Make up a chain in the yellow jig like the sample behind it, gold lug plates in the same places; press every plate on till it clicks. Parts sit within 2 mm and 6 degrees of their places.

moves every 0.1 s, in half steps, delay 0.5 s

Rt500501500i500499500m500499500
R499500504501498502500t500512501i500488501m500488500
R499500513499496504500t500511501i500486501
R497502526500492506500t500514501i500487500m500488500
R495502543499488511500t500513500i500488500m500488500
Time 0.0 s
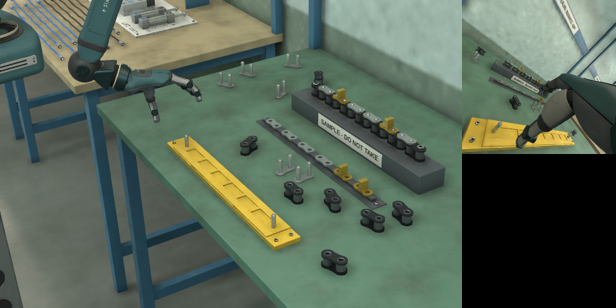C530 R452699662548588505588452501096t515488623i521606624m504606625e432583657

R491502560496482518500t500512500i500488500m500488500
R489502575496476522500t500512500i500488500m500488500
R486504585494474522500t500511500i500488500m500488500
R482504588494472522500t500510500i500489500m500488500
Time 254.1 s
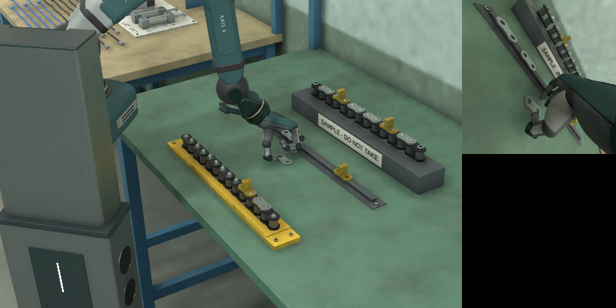C530 R516733653512597477589500546020t517523607i517571608m506544574e468594645

Rt500505499i500495500
hold
Ri500495500
Rt500502500i500495500
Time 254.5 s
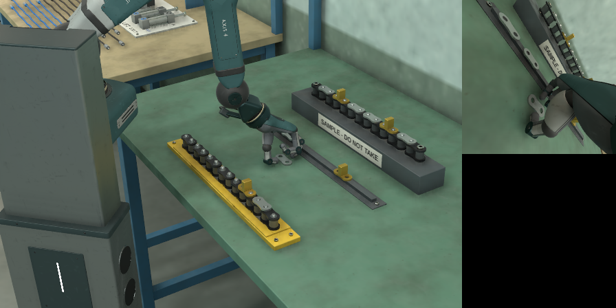C530 R516735653512597477589500546020t517523607i517571608m506544574e470597646

hold
Rt500502500i500495500
Rt500503500i500495500
Rt500499500i500499500
Rt500502498i500498498m500500498
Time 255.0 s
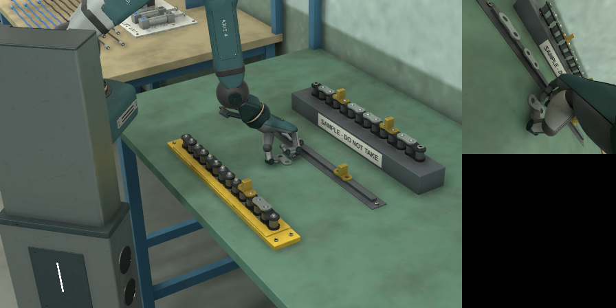C530 R516735653512597477589500546012t517528606i517565607m506544574e470597646

Ri501497498m500500497
Rt501504499i501496499m500500497
Rm500500497
Rm500500497
Rm500500497
hold
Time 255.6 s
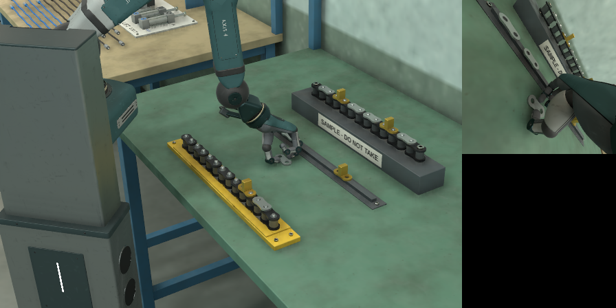C530 R516735653512597477589500546011t517528606i518563607m506544572e470597646

R500498500i500495498m500500497
R500488500m500500497
R498474507500498500500t500503498m500500497
R493460519500496500500t500502498i501497498m500501499
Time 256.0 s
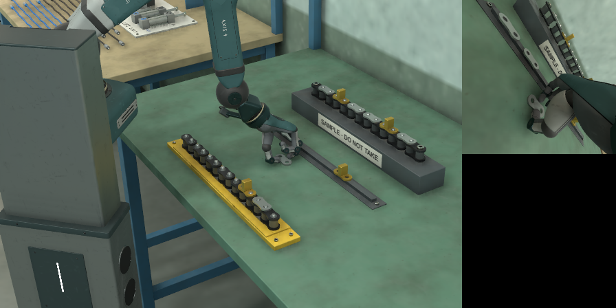C530 R516735653512597477589500546010t517529607i518563608m506544568e470597646

R484454542500490500500t499501499m500501501
R475456567501484502500m500500502
R467460586501478502500t499501499i500497499m500500502
R464460595501476502500
R462460597502476501500
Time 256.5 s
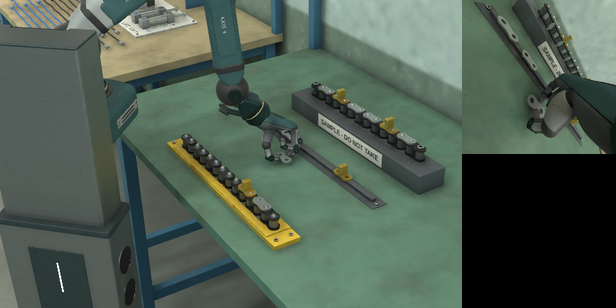C530 R516733653512597477588500547010t518529607i518563608m506544565e468594646

R461460600502476501500t500502498i501496498
R459460602502476501500t500503498m500500499
R460458604502476501500i501495498
R460458604502476501500m500500498
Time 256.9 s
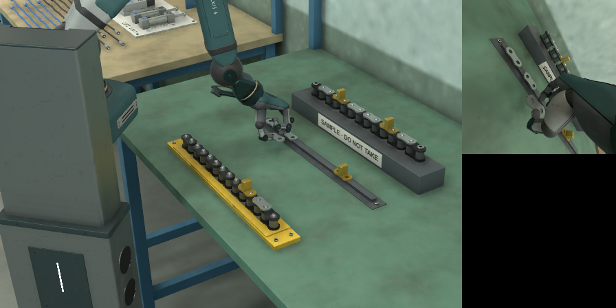C530 R511723668514597479581500558010t517529607i518563608m506544567e457585653

R461460602502476501500t500503498m500500497
R464464595501478502500
R467468584501482502500
R474474565502486501500
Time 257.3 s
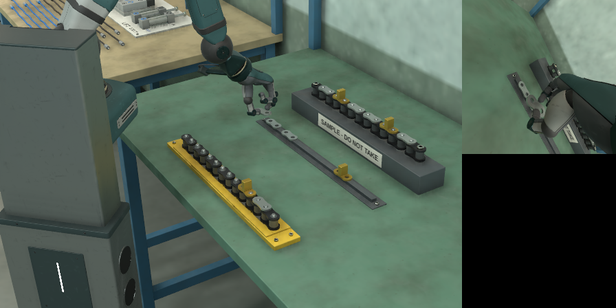C530 R503714687517597483570500571010t518529607i518563608m506544566e447579659

R480484543502492501500
R488492524t499502499i500496498
R495496512500498500500t499501499m500500502
Rm500500503
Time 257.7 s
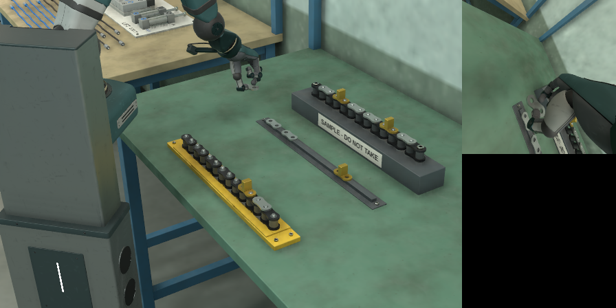C530 R497707704519597486559500580010t518529607i518564608m506544564e440577663

Rm500500503
Rm500500502
B500500496
B498500481
